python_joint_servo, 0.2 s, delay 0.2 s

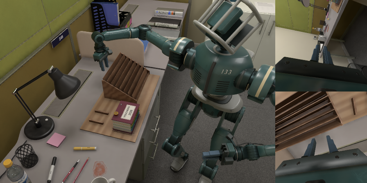R joints 93 110 -87 85 94 -100 -125, 218 -648 195, -2 11 -99, 98 19 0, 36. L joints 50 75 -101 127 -100 -29 61, 377 139 130, 64 -77 -8, -5 7 -100, 13. Torso joints 349. Base. Camera 1007 264 1047, -58 -47 -67, -62 78 -2
right.servo_j([1.624, 1.927, -1.514, 1.490, 1.638, -1.740, -2.190])
right.gripper.move(0.036)
left.servo_j([0.874, 1.304, -1.754, 2.222, -1.739, -0.499, 1.071])
left.gripper.move(0.013)
torso.move(0.349)
base.move(0.000, 0.000, 0.000)

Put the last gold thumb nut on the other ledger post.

right.servo_j([1.567, 1.831, -1.690, 1.237, 1.764, -1.673, -2.550])
